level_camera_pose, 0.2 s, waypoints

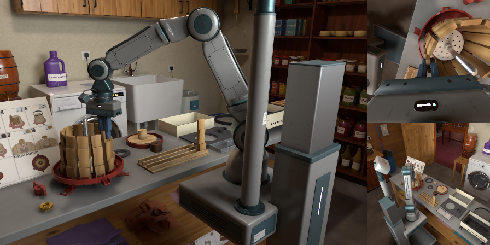R -266 331 966, 0 100 0, -94 0 35, 9. Base. Camera 1265, 0 28 96, 100 -1 0
R433583491500600500406500535009 B500500500

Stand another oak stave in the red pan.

R433584491500600500406500535000
